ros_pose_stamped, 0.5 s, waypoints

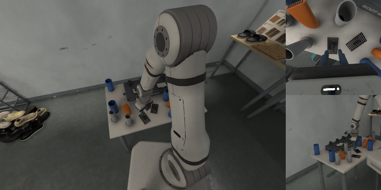R 377 168 94, 0 0 -100, 70 -71 0, 32. Base. Camera -2 155 753, 62 4 -79, 6 -100 0
pose: {position: {x: 0.3773, y: 0.1681, z: 0.0938}, orientation: {x: 0.925, y: 0.380, z: -0.003, w: 0.000}}
gripper: {position: 0.0317}
base: {forward: 0.0000, left: 0.0000, turn_left: 0.000}

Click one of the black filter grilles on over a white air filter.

pose: {position: {x: 0.3687, y: 0.1648, z: 0.0168}, orientation: {x: 0.948, y: 0.318, z: -0.003, w: 0.000}}
